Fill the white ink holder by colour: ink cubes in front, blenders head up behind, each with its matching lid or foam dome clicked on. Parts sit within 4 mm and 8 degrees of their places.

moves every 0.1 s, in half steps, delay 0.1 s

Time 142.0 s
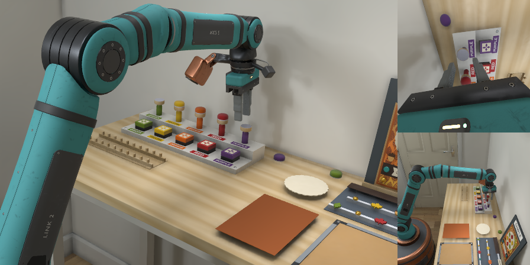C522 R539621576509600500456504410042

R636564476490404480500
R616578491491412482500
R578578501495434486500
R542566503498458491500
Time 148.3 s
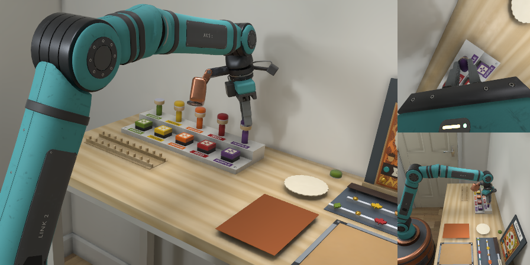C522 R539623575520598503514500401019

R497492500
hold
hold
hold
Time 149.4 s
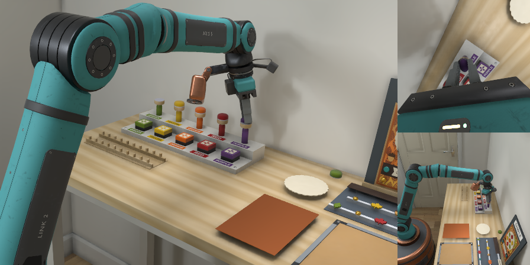C522 R539622575521598503514500401019

hold
hold
R499500498
hold
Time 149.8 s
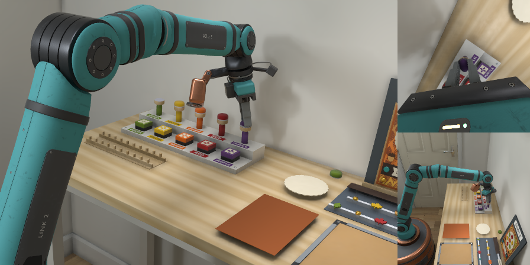C522 R539624575521598503514500401019

hold
R499498498500500500522
hold
hold
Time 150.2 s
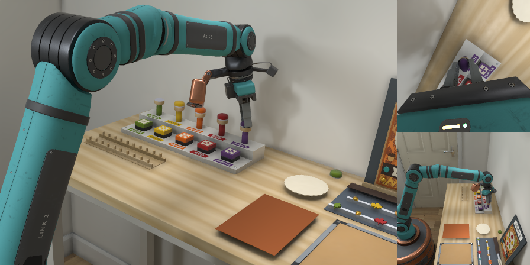C522 R539624575521598503514500401036

hold
hold
hold
R499482498
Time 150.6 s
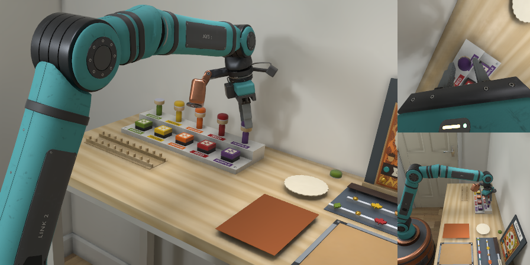C522 R539624575521598503514500401041

R503466498
R528454487500498497500
R560454473501494494500
R593468458502492493500
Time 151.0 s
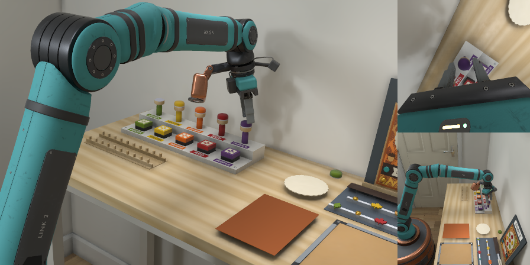C522 R541620574521598503515500401041

R618488447502490493500
R631506442501490492500
R636520441501490492500
R634530442501490492500
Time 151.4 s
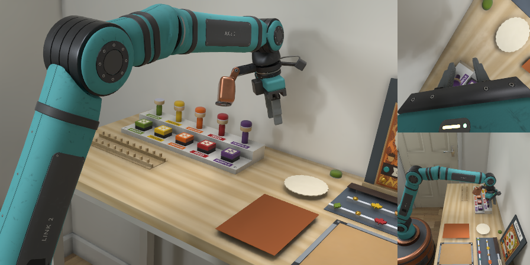C522 R560618567524597506520501402041

R631536442501490492500
R630542443501490492500
R627546443503492490500
R618556447501492492500
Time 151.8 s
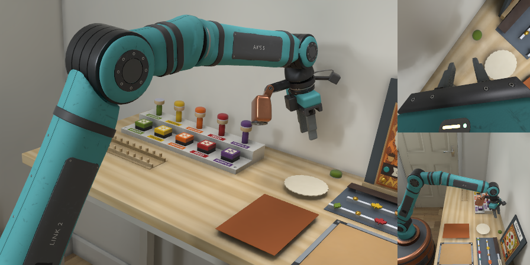C522 R581624557528596508526500403041

R603562454501492492500
R569560469
R537554483501496494500
R512536493
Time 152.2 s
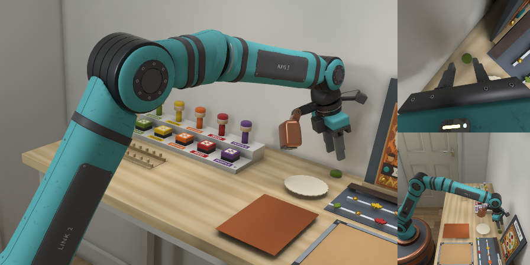C522 R597635551531595510530500405041

R500522497
hold
hold
hold
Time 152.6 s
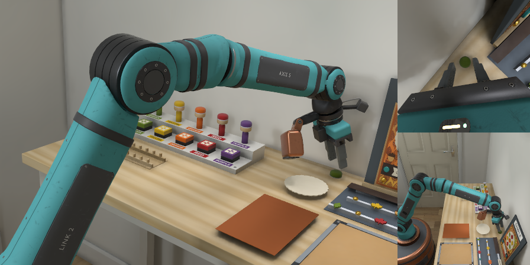C522 R598639550532594510530500405041

hold
R499516498
R499532498
R499540498
R500534500
